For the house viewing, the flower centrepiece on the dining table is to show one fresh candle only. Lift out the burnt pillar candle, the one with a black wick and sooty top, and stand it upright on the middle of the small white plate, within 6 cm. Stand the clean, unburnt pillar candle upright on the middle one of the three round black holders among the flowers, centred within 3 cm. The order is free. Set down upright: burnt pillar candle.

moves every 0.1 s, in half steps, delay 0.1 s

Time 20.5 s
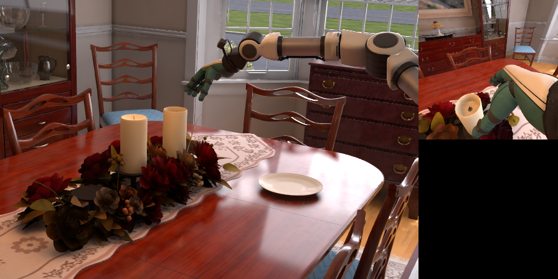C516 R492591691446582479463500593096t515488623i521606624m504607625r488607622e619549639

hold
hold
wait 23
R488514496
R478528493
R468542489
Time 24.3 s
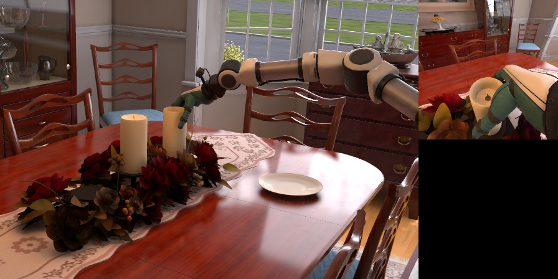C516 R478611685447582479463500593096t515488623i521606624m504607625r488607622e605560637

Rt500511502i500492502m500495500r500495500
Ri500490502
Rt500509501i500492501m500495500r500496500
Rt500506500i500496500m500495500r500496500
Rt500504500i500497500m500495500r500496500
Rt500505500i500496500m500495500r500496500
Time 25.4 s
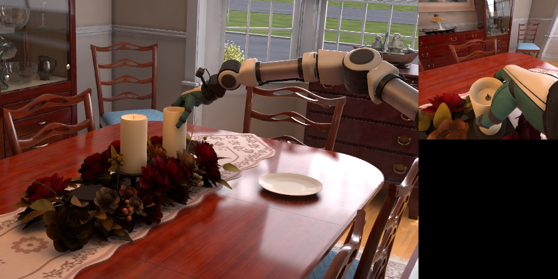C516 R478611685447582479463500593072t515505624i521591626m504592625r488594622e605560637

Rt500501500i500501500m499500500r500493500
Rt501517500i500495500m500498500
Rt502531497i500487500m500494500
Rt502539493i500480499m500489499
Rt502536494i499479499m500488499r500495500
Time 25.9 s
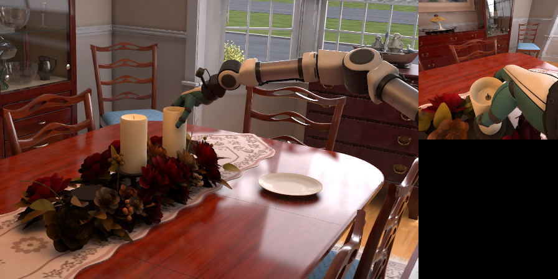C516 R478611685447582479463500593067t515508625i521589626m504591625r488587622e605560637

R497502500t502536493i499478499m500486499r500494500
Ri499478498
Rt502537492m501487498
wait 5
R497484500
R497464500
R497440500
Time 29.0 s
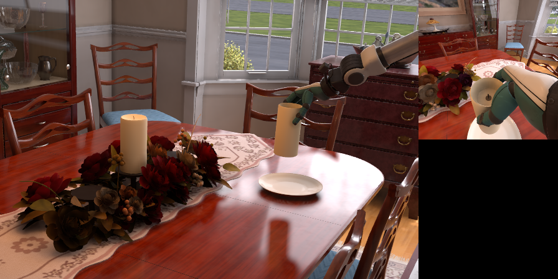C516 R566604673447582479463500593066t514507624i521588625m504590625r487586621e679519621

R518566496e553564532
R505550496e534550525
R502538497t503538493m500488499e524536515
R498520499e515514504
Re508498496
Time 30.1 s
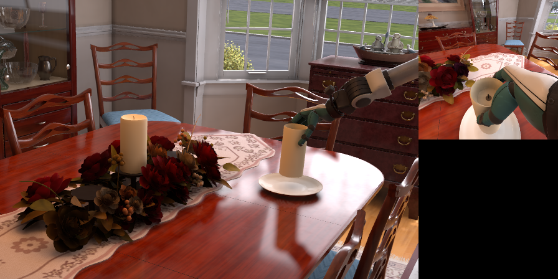C516 R570618673447582479463500593066t514507624i521588625m504590625r487586621e689536631

R498538496e518534513
R498536496e517532510
R498530499e517528508
R498522499e512518504
R498516499t504538493e510510500
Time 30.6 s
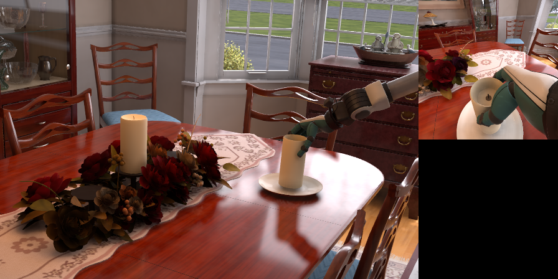C516 R570627672447582479463500593067t514507624i521588625m504590625r487586621e692547636

Re508500496
hold
hold
R498506499t501520498i499490500m500494499r500497500
Rt499500500i500499500m500499500r500500501
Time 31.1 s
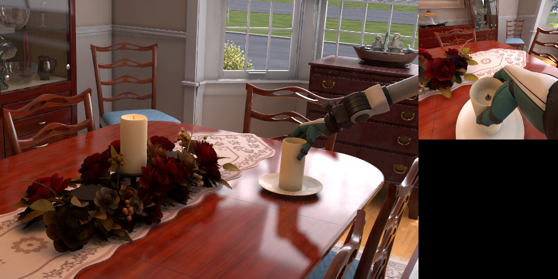C516 R570629672447582479463500593067t515507625i521588625m504590625r487585621e692549637

Rt500498500i500502500m500502500r500502500
Rt499496500i500504500m500504500r500504500
Rt500488499i500510500m500510500r500510499
Rt500483499i500516499m500515500r500514500
R497502500t500488499i500510499m500510500
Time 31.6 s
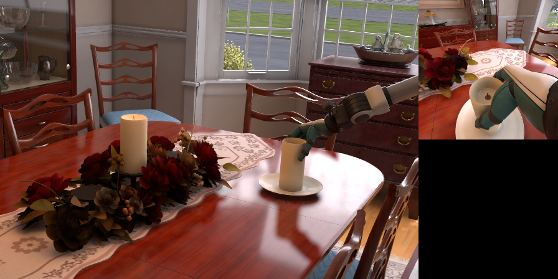C516 R570629672447582479463500593084t515498624i521597625m504598625r487593621e693549637

Ri500503500m500503500r500507500
Rt500501501r500504500
hold
R502496501t500498500i500502500m500502500r500504500
R510482503
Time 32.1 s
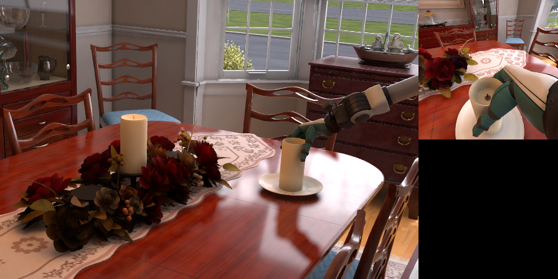C516 R570629672447582479463500593096t515490624i521604625m504604625r487604621e692549637

R523464510i500502499
R533450512t500499500e500404443
R535448514e489392434
R527456510e482406441
R520466510i500503499e480422447
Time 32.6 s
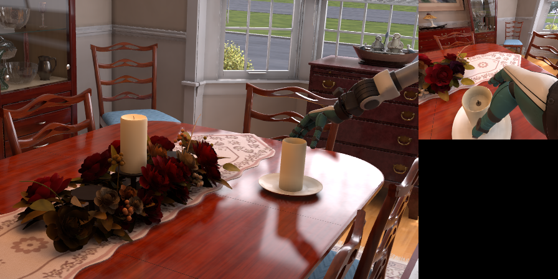C516 R578618675447582479463500593096t515488623i521603625m503606625r487607621e692533628

R518472509498500499500e479432452
R517472508e493452460
R516470509e537496478
R524460511501500498500e590544490
R539444514e614564491
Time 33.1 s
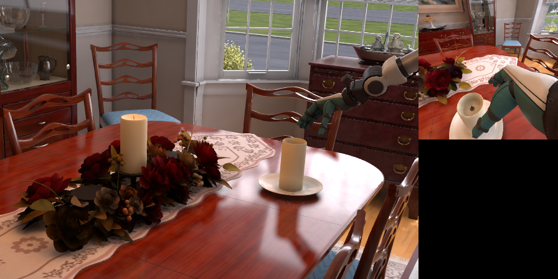C516 R583609677447582478463500593096t515488623i521604625m503606625r487607621e689521619

R541436516e600556483
R533446512
R526458509
R520470507
R508484503
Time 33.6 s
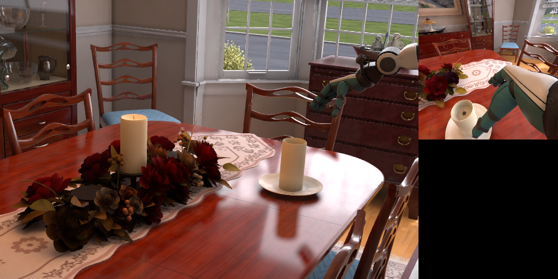C516 R593595681447582479463500593096t515488623i521604625m503606625r487607621e708532617

hold
R497502500
hold
hold
hold
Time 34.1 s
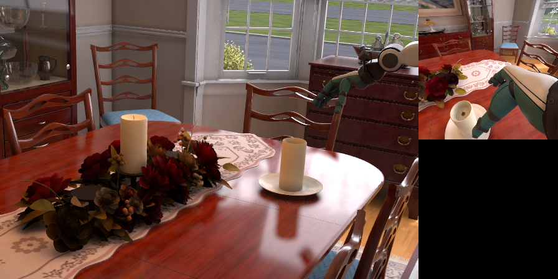C516 R594593681447582479463500593096t515488623i521604625m503606625r487607621e710533617

hold
hold
hold
hold
hold
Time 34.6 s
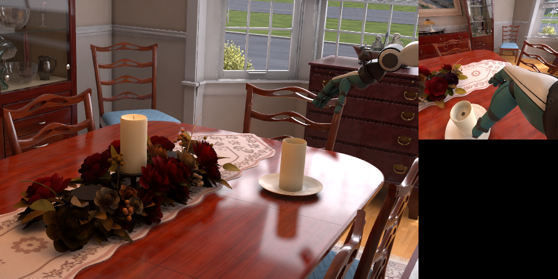C516 R594593681447582479463500593096t515488623i521604625m503606625r487607621e710533617

done
